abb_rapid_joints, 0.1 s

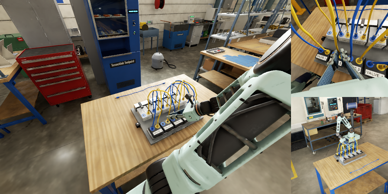R joints 102 25 32 128 44 47 -134, 311 -266 124, 62 32 -72, 46 -89 0, 9. Torso joints 363. Base. Head -29 40. Camera -6 93 659, 67 -38 -64, -49 -87 0
MoveAbsJ [101.8,25.2,32.5,127.9,43.7,47.1,-133.7], vmax, fine, tool0;
g_MoveTo 8.6;
Set_torso [363.0];
Set_base [0.0,0.0,0.0];
Set_head [-29.5,40.0];

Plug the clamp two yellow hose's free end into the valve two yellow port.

MoveAbsJ [101.6,26.0,32.4,128.0,43.8,46.2,-134.2], vmax, fine, tool0;
g_MoveTo 0.0;
Set_head [-29.3,40.0];
